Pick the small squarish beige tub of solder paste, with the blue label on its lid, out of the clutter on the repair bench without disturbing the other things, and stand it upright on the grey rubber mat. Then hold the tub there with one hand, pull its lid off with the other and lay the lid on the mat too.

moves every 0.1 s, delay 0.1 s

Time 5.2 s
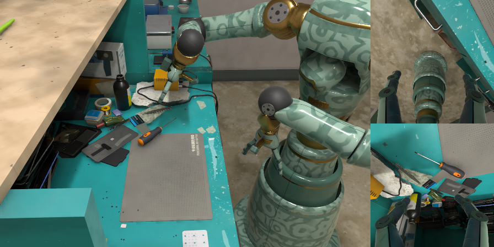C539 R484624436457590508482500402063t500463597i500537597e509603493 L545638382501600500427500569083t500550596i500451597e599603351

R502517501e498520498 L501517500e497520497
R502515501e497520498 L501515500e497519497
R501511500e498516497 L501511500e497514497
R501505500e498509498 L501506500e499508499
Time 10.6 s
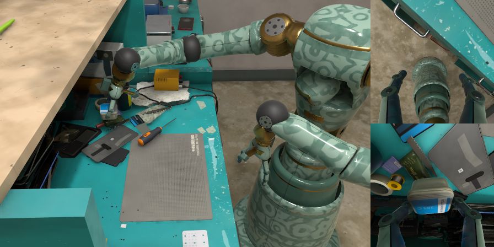C539 R445637433459590488530501405040t500473596i500524596e505611485 L539645383485599502446490584073t500543598i500459599e598611349

R525499483501470499500 L486497502500517512500t500494501i500509501
R525499483500471499500 L486497502500517512500t500502498i500495498
R525499483500471499500 L486498503501517511500t500496500i500506500
R525499482500471499500 L486498503501517511500t500502499i500496499
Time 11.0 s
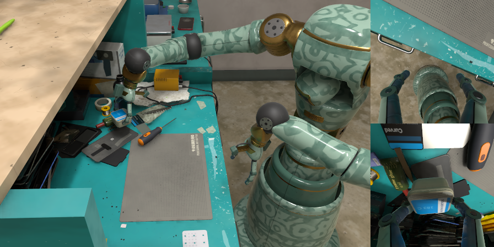C539 R457638424471591471573501431040t500473596i500524596e506611487 L531644385468594510475482595067t500540597i500463598e599612349

R525499482501471499500 L485497502500516511500i500496499
R526500483501470499500 L485497502500516511500t500500499i500497499
R525500483500470499500 L485497502500517512500t500500499i500499499
R525499482500470499500 L485497502500517512500t500499500
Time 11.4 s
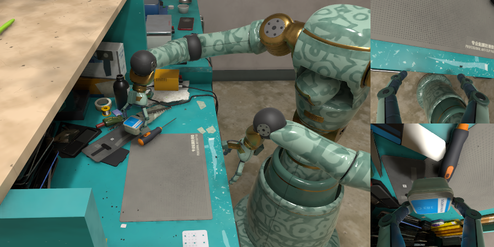C539 R468638416488592462595500470040t500473596i500524596e505612486 L524643386456588519503480598070t500541596i500460597e599613349

R525499482501471499500 L484498502500516511500t500493501i500508501
R525499482501471499500 L484498503500516511500t500498500i500502500
R524499483500471499500 L485497502500517511500t500491501i500513501
R525499483500471499500 L484497502500517511500t500501499i500499499
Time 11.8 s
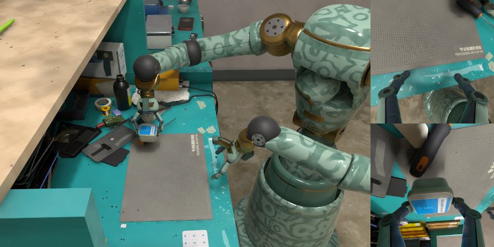C539 R477638409504592461600498508040t500473596i500524596e504614480 L517642387450581530527482595060t500536597i500465598e597615351

R525499482500470499500 L483497503501517512500t500494500i500511499
R525500481501470499500 L484497502501517512500t500502499i500496499
R525501481501471500500 L484498502500517511500
R524504483500472500500 L483498502500516511500t500502500i500495500
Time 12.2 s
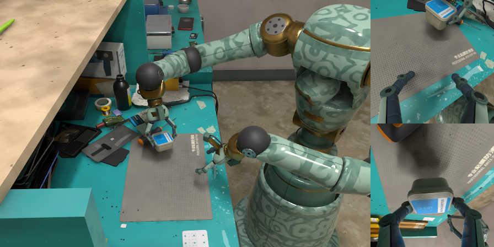C539 R488638401522592468586497550040t500473596i500524596e503616470 L509641388446572544552488584057t500535596i500467597e594617354

R517515489500481499500 L484497503500515511500
R509525494500491499500 L485497503500515510500t500499500
R504523498500496500500 L487497502500514509500i500501500
R502515500 L489498502500511508500
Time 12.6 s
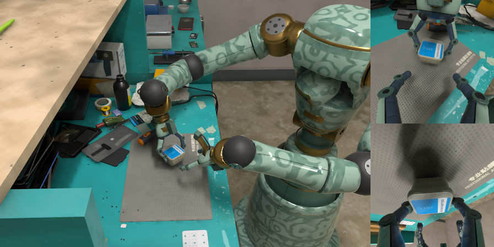C539 R492647398528592473575496566040t500473596i500524596e505620467 L502640389447564556571497571059t500535596i500465597e588618359

R502507500 L494498502500507505500
hold
hold
hold
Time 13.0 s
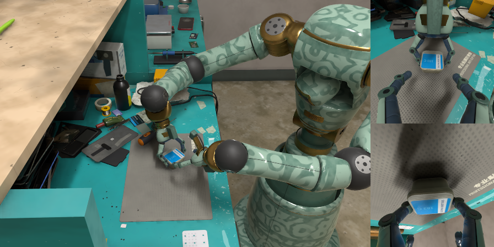C539 R492649398528592473575497566040t500473596i500524596e505620467 L500640389448561559575500566058t500535596i500466597e586618361

hold
L502499500
L503499500
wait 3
L497503504
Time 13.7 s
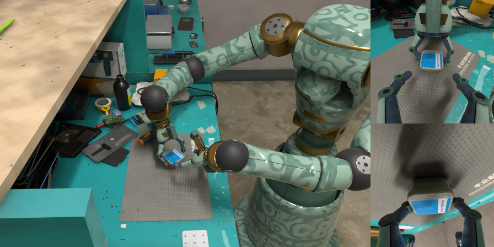C539 R492649398528592473575497566040t500473596i500524596e505620467 L500640389448561559575500566058t500535596i500466597e586618360

L493508507499500500500
L492511510
L492511511
L493509510
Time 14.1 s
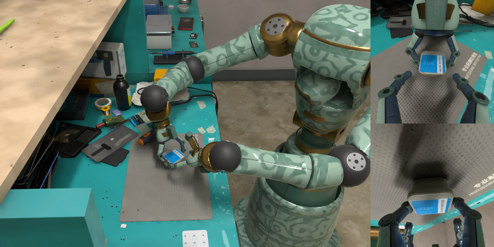C539 R492649398528592473575497566040t500473596i500524596e505620467 L496644393448562559575500566058t500535596i500466597e582619365

L495507507
L498503504
hold
hold
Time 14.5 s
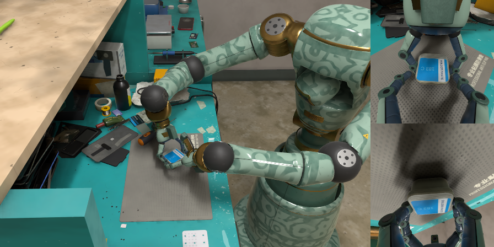C539 R492649398528592473575497566040t500473596i500524596e505620467 L494646395448562559575500566058t500535596i500466597e580620367

hold
Lt500489500i500511500
hold
Lt500491500i500511500
Lt500499500i500507499
Lt500487498i500523494
Lt500476493i500536485
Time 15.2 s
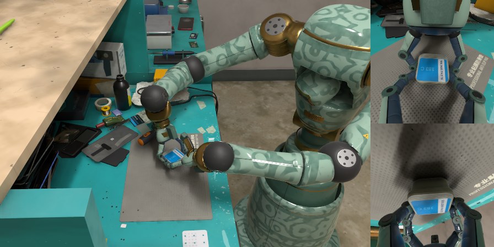C539 R492649398528592473575497566039t500473596i500524596e505620467 L494646395448562559575500566043t500528596i500474597e580620367

Lt500473491i500538482
L502498501t500470489i500540479
L501497500
L501496500
L502495500
L502495500
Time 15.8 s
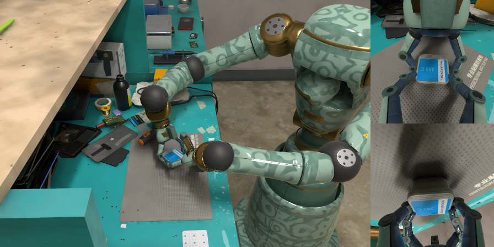C539 R492649398528592473575497566039t500473596i500524596e505620467 L494645395448562559575500566043t500527596i500474597e580619367

L501497500
L501497500
L502495499
L504493498
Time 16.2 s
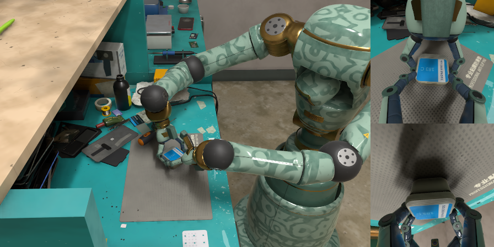C539 R492649398528592473575497566039t500473596i500524596e505620467 L495644395448562559575500566043t500527596i500474597e580619366

L504493498
hold
hold
hold
L509499491
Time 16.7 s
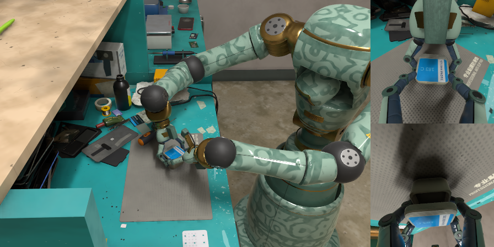C539 R492649398528592473575497566039t500473596i500524596e505620467 L495643394448562559575500566043t500527596i500474597e581618365

L516499481499500499500
L518500470497500497500
L516502464495500495500
L512512473496500496500
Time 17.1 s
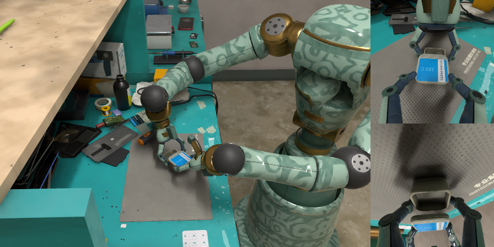C539 R492649398528592473575497566039t500473596i500524596e505620467 L501643384450565557575500566042t500527596i500474597e586617359

L507520487498500498500
L503518496
L501512500
L501505501
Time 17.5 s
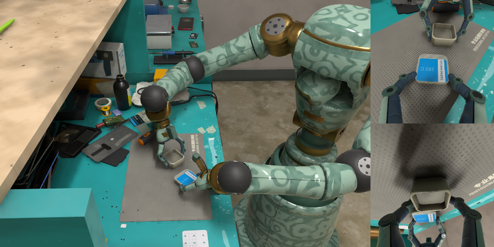C539 R492649398528592473575497566039t500473596i500524596e505620467 L503651379452568555575499566042t500527596i500474597e587619360

L502501500
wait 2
Rt500522494i500468486 Lt500478494i500533487
R501500501t500508499i500488498 L501499500t500492499i500513498
Rt500499500i500501500 Lt500501500i500499500
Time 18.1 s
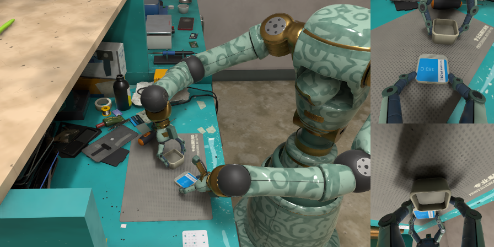C539 R492649398528592473575497566040t500473596i500524596e505620467 L503651379452568555575500566043t500528596i500474597e587619360

Rt500497500i500503500 Lt500503500i500497500
Rt500496500i500504500 L502499501t500504500i500495500
R502498500t500498500 L502497501t500501500i500497500
R501491501t500495500i500507500 L503492499t500504500i500493500
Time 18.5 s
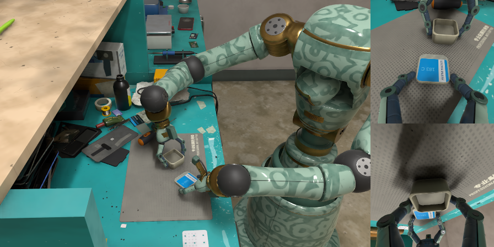C539 R492649398528592473575496566048t500469596i500528596e505620467 L503651379452568555575499566051t500532596i500470597e587619360

R500484502 L504485497t500504500i500494500
R500480504t500495500i500507500 L507480495t500505500i500494500
R500477505i500505500 L509478492t500504500i500496500
R501476508t500496500i500505500e495488504 L513477488t500504500i500496500
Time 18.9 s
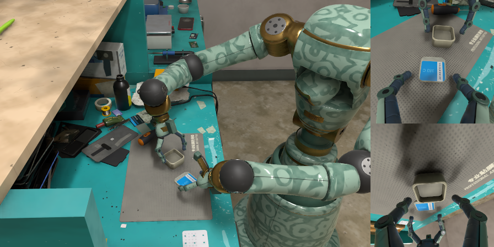C539 R492641399528592473575496566061t500464596i500535597e504618467 L505644376452569555575499566063t500537596i500463597e589616357

R501475511i500504500 L515476485t500504500i500496500
R501476511t500496500i500504500 L515478485t500503500i500496500
R501479510 L513481487t500502500
R501488506 L509489493i500499500
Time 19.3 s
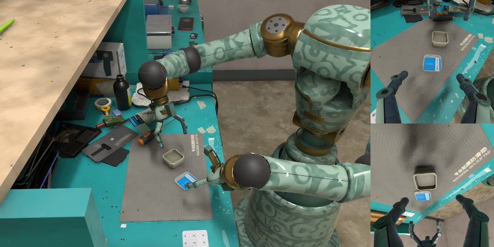C539 R492631404528592473575496566070t500459596i500540597e502613471 L510635370452568555575500566071t500541596i500459597e594613352

hold
hold
R501499500
hold
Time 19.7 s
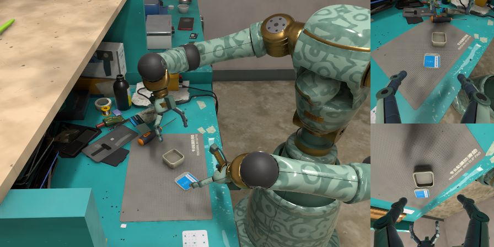C539 R492631404528592473575496566071t500459596i500540597e502612471 L511634369452568555575499566072t500542596i500459597e595613351

hold
hold
hold
hold
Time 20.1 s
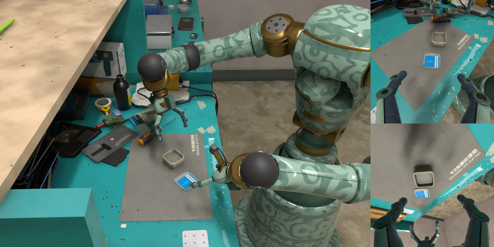C539 R492631404528592473575496566071t500459596i500540597e502612471 L511634370452568555575499566072t500542596i500459597e595613351

hold
hold
hold
hold
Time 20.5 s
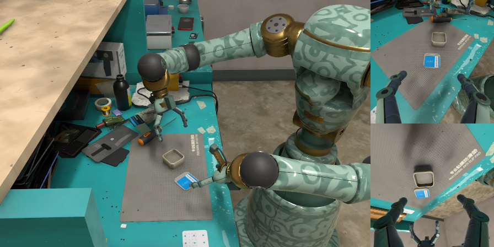C539 R492631404528592473575496566071t500459596i500540597e502612471 L511634370452568555575499566072t500542596i500459597e595613351

done
